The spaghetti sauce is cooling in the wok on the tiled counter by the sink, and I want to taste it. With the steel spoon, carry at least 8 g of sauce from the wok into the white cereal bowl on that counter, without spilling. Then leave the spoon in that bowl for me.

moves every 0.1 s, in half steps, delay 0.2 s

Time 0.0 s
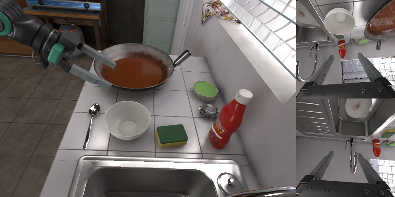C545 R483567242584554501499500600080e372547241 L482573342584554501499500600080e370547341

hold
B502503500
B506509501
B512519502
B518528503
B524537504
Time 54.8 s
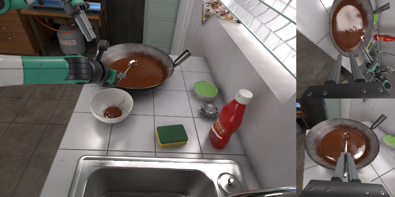C545 R481603376534560573591500458009e404550316 L449587418547579460569439461024e378550403

R450498333492500504500
R450500337492500504500
R455504354
R461510376
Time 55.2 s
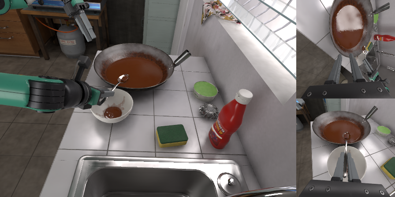C545 R475603353533562571591500458009e397551313 L449587418547579460569439461024e378550403

R473516412
R483520446502500500500
R492516472502500506500
R498508488502500516500
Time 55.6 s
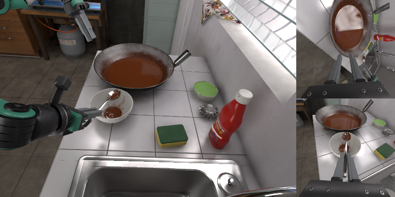C545 R469604335533564570591500458009e394551312 L449587418547579460569439461024e378550403

R500500496500504540500
R500494502499506562500
R500490504499512580500
R500488504499518590500
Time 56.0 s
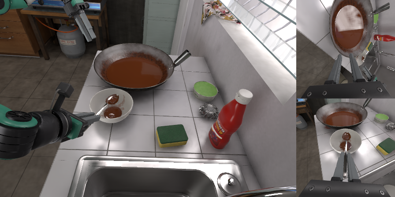C545 R468605333523568570589515457009e400550310 L448587418547579460569439461024e378550403

R500488506499524594500
R502488508499528594500
R504488512497532592500
R504488514497536590500
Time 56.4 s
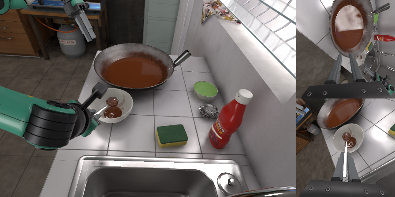C545 R468604333495572569566554448009e416547306 L449587418547579460569439461024e377550403

R504490514495538582500
R504490512495536572500
R504492510495528552500
R504496506498518532500
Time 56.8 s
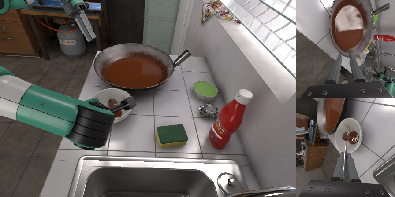C545 R469603335477567570529574439009e427542304 L449587418547579460569439461024e377550403

hold
hold
hold
hold
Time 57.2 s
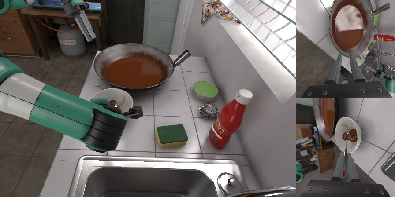C545 R469602336472564572508576436009e434538303 L449587418547579460569439461024e377550403

hold
hold
hold
hold
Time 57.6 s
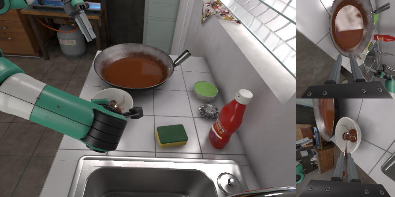C545 R469602336472564572508576435009e434538303 L449587418547579460569439461024e378550403

hold
hold
hold
hold
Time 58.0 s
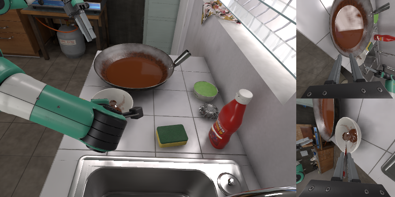C545 R469602336472564572508576436009e434538303 L449587418547579460569439461024e378550403

R498492498500494492500
R498488496500488480500
R496490492502476456500
R494498488505466434500
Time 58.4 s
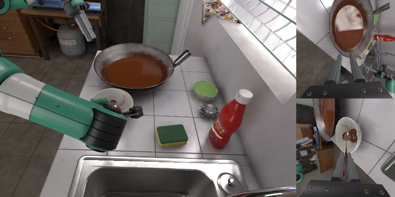C545 R469601336473565571510576436009e433538303 L449587418547579460569439461024e378550403

R494504486505460416500
R494508486505458404500
R496512486503462400500
R496512490503468396500
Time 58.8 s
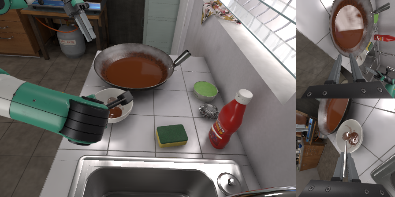C545 R469601334485571569547567442009e424544305 L449587418547579460569439461024e378550403

R500514492501476396500
R502512500499482400500
R508506520499488418500
R514498546499492442500
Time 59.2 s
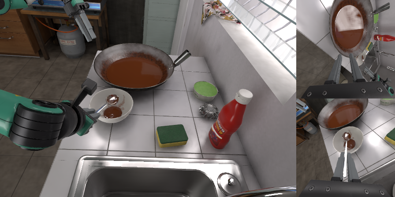C545 R468603333517569570586524455009e403550309 L449587418547579460569439461024e378550403

R525492582500496466500
R535488614
R541490640500500494500
R542490654
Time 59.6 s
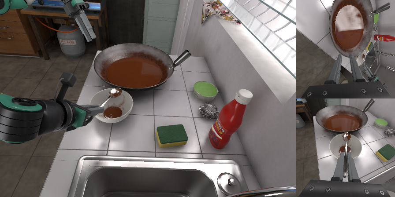C545 R471603341531564570591501458009e395551312 L449587418547579460569439461024e378550403

R544492660494500502500
R544490662490500506500
R544488664484500508500
R544488662480500510500
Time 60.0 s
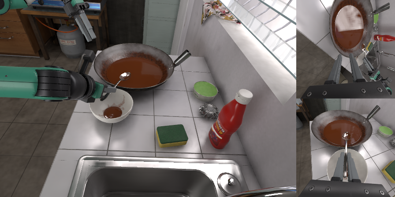C545 R479602367532566568591499458009e401550314 L449587418547579460569439461024e377550403

R539492646478500512500
R533496620476500512500
R521498580482500510500
hold
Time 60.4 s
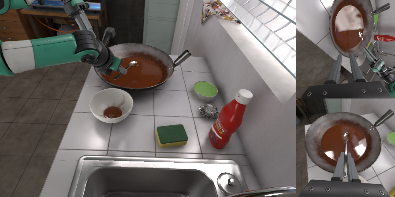C545 R485601390528575560591500459009e415546325 L449587418547579460569439461024e377550403

hold
hold
hold
hold
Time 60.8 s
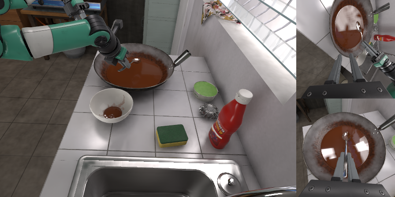C545 R486601396526579556591500459009e420544329 L449587418547579460569439461024e377550403

hold
hold
hold
hold
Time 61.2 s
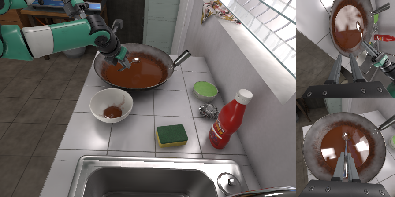C545 R486601396526579556591500459009e420544329 L449587418547579460569439461024e378550403

R504532508504500498500
R508564514508500496500
R508590518510500494500
R508594514510502494500
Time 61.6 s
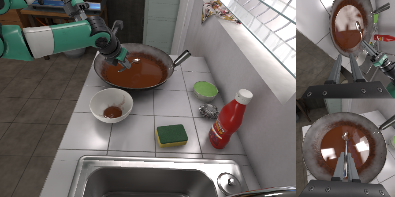C545 R487605397526578558591500459009e421543330 L449587418547579460569439461024e378550403

R506574506
R504548500504502496500
R502524498
R500504498504500498500
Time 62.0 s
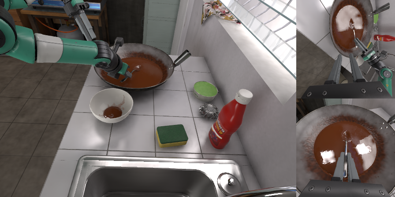C545 R488617399528574561591500458009e426540333 L449587418547579460569439461024e377550403

R502468500512500494500
R500432500522500490500
R500416500528500486500
R498422500530500486500
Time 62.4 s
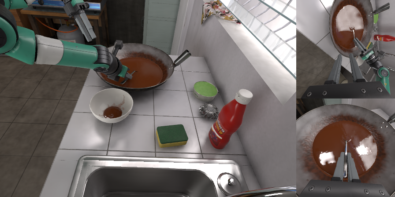C545 R488616399529572563591500458009e426540333 L449587418547579460569439461024e378550403

R498444502524500488500
R500464502518500492500
hold
hold
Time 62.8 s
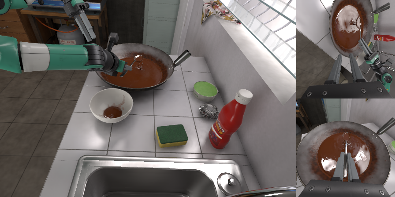C545 R488605399534560573591500458009e418545326 L449587418547579460569439461024e378550403

hold
hold
hold
hold
